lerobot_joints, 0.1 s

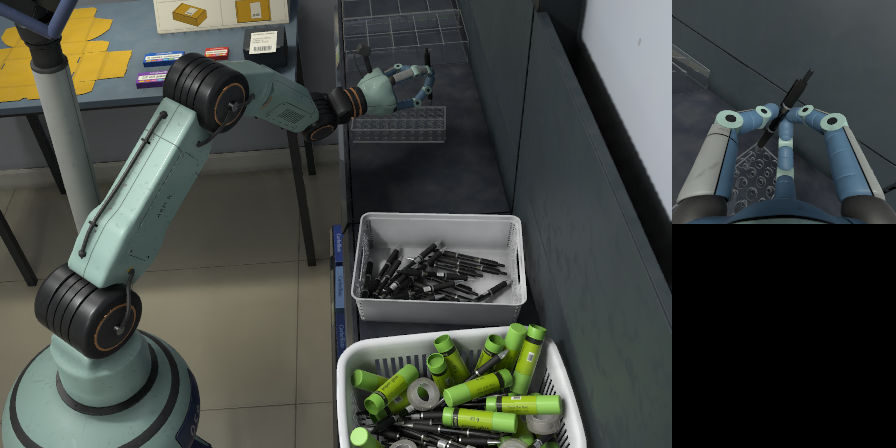R joints -55 45 88 -145 57 -116, 540 572 141, 90 43 3, 43 -90 -4, 8, tips 0 -15 147, 8 7 144, -7 7 144. Torso joints 293. Base. Camera 436 -744 1012, -6 72 -69, 100 1 -8
{"j1.pos": -54.5, "j2.pos": 44.8, "j3.pos": 87.8, "j4.pos": -145.0, "j5.pos": 57.0, "j6.pos": -115.9, "grip.pos": 6, "thumb_x.pos": 0.0, "thumb_y.pos": -15.3, "thumb_z.pos": 146.5, "index_x.pos": 7.6, "index_y.pos": 7.0, "index_z.pos": 144.3, "middle_x.pos": -7.4, "middle_y.pos": 7.1, "middle_z.pos": 143.7, "t1.pos": 292.6, "forward.pos": 0.0, "left.pos": 0.0, "turn_left.pos": 0.0}

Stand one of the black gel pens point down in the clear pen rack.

{"j1.pos": -53.8, "j2.pos": 45.2, "j3.pos": 87.6, "j4.pos": -148.5, "j5.pos": 56.7, "j6.pos": -115.2, "grip.pos": 0, "thumb_x.pos": 0.0, "thumb_y.pos": -6.6, "thumb_z.pos": 142.6, "index_x.pos": 3.6, "index_y.pos": 1.8, "index_z.pos": 141.6, "middle_x.pos": -4.2, "middle_y.pos": 2.8, "middle_z.pos": 141.3, "t1.pos": 292.6, "forward.pos": 0.0, "left.pos": 0.1, "turn_left.pos": 0.0}
